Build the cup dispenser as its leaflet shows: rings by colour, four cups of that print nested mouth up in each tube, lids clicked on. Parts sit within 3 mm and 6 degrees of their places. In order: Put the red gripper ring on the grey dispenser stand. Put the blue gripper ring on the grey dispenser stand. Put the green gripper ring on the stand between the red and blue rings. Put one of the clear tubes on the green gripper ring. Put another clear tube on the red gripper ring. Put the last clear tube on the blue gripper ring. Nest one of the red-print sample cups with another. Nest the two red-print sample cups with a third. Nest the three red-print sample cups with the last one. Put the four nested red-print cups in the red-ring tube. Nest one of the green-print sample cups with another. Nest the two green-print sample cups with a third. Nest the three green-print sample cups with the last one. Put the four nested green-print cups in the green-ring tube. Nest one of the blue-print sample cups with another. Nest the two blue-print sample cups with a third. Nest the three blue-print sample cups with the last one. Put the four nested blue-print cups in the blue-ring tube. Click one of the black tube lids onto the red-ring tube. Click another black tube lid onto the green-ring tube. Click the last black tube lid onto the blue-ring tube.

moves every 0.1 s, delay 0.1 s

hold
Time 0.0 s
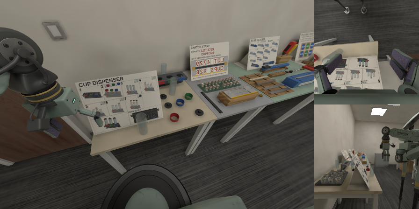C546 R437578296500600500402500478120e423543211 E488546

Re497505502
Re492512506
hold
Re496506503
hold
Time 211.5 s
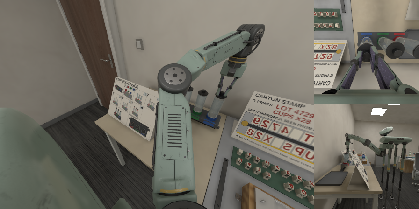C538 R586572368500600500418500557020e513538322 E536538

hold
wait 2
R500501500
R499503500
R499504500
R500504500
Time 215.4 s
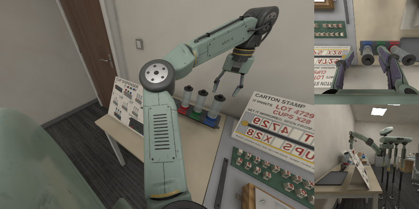C538 R578562354500600501418500557072e502535319 E536538

R499501499
hold
R500500500
hold
hold
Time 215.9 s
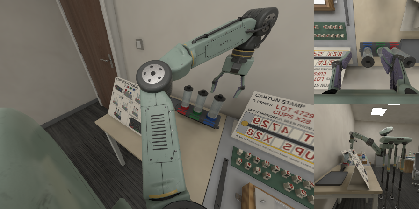C538 R577563353500600500418500557080e500535319 E536538

hold
hold
hold
hold
hold
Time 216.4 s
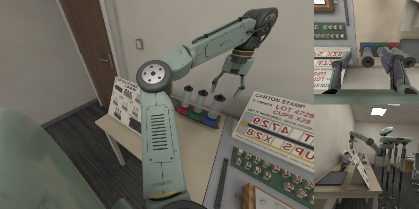C538 R577563353500600500418500557080e500535319 E536538

done
